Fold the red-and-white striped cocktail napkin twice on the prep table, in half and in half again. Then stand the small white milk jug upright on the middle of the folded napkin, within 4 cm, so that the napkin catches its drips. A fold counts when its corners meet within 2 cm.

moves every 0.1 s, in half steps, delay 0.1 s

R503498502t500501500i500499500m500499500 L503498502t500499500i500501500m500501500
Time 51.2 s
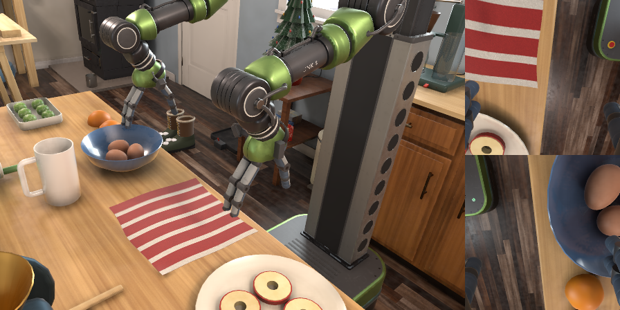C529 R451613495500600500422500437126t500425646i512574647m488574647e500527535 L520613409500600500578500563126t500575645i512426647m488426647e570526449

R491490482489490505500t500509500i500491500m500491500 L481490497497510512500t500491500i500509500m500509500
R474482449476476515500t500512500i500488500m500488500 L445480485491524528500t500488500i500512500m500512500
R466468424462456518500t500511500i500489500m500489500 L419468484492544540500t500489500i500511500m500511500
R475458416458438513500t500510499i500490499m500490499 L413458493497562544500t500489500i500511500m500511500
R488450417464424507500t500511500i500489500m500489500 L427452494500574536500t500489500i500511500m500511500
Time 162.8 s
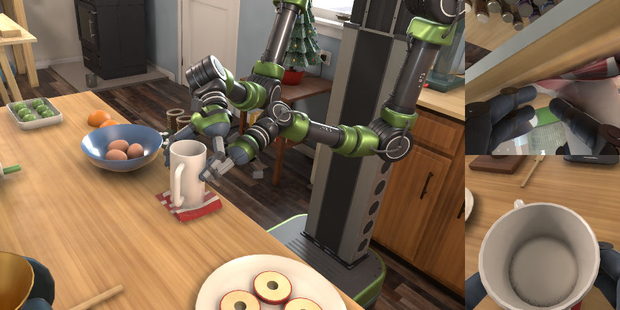C529 R482611426462564434414500550066t500458645i512540647m488541646e530608540 L489627442421556476507469405013t500516645i512486647m488485646e615618489

R503508502
R502510504
R503510502
R502496501
R502494501
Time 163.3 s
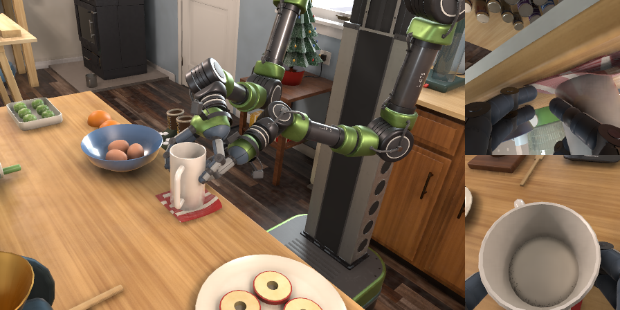C529 R482612426461564433414500550066t500458645i512541647m488541646e530609541 L489627442421556476507469405013t500516645i512486647m488485646e615618489

hold
hold
hold
hold
L502496501i500499499
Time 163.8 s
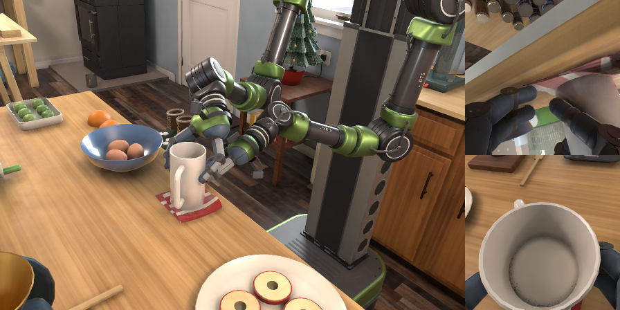C529 R482612426462564434414500550066t500458645i512541647m488541646e530609540 L489627442421556476507469405013t500516645i512486647m488485646e615618489

L502488501
L505478503i500499500
L514472507
L528472512
L545478516i500501500
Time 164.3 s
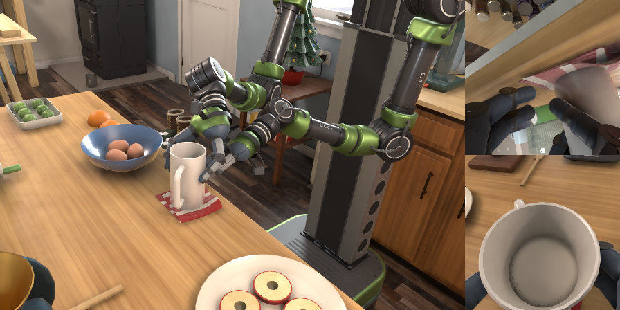C529 R482612426462564434414500550066t500458645i512541647m488541646e530609540 L490624442421556475507469405014t500516645i512485646m488485646e615618489

L559480516
L574482508
L585480499
L593476480
L595474462
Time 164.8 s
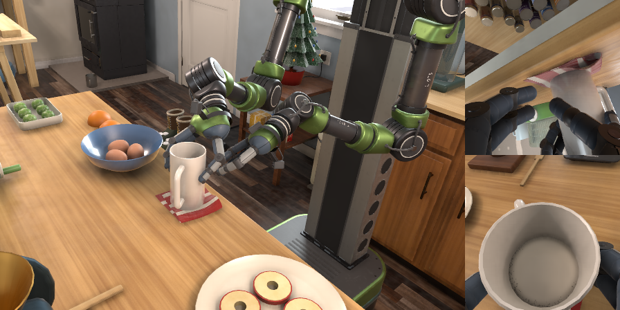C529 R482612426462564434414500550066t500458645i512541647m488541646e530609540 L503620444421556476507469405013t500516645i512485646m488485646e625618492

L598470448
L599468439500500500500
L601464428502504497500
L599458420507510493500
L593452411509518489500
